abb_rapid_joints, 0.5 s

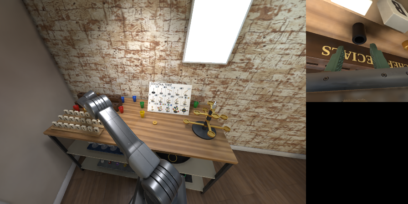R joints -57 75 27 -14 56 34, 601 644 854, 37 21 -90, -49 87 0, 50. Torso joints 429. Base. Head 9 36. Camera -81 17 1487, 80 12 -58, 15 -99 0
MoveAbsJ [-57.3,75.1,27.2,-14.2,55.8,33.7], vmax, fine, tool0;
g_MoveTo 50.4;
Set_torso [429.1];
Set_base [0.0,0.0,0.0];
Set_head [8.5,35.5];

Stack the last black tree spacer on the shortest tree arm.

MoveAbsJ [-57.8,77.4,22.8,-14.0,57.3,33.2], vmax, fine, tool0;
